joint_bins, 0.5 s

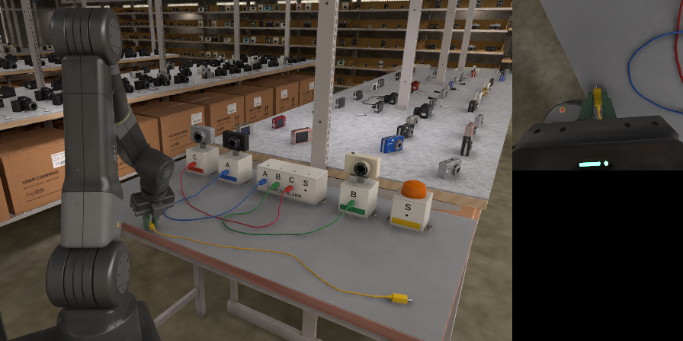R joints -63 27 110 33 25 -62, 247 367 17, -5 42 -91, 99 12 0, 14. Torso joints 403. Base. Camera 42 -687 570, 43 83 -35, 89 -46 0

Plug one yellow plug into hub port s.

133 115 125 110 142 150 1 128 128 128 128
